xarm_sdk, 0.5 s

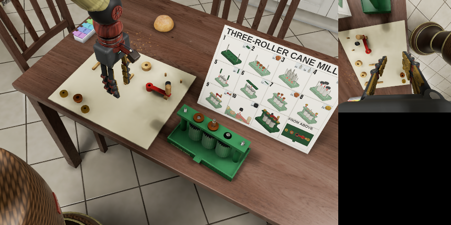R 491 231 191, 0 -1 -100, -88 -47 0, 50. Camera 356 -373 898, 26 51 -82, 90 -44 1
arm.set_servo_cartesian([490.8, 231.5, 191.4, 179.8, -0.5, -61.7])
arm.set_gripper_position(323)

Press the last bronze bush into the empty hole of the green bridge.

arm.set_servo_cartesian([410.5, 320.5, 134.0, 179.9, 0.0, -61.6])
